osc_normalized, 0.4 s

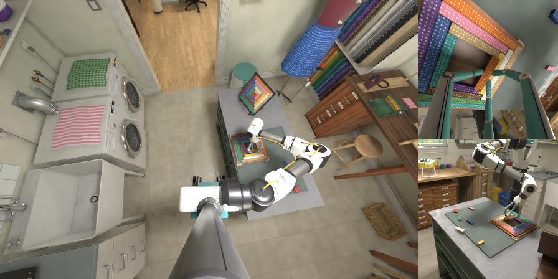R 354 -374 55, -35 -16 -92, -92 -10 37, 21, tips 0 -19 199, 12 9 198, -14 9 198. Base. Camera 32 -11 1164, 36 0 -93, -1 -100 -1

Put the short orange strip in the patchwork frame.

[-0.017, 0.017, -0.058, 0.067, 0.012, 0.000, 0.93, 0.000, 0.000, 0.000, 0.000, 0.000, 0.000, 0.000, 0.000, 0.000, 0.000, 0.000, 0.000]
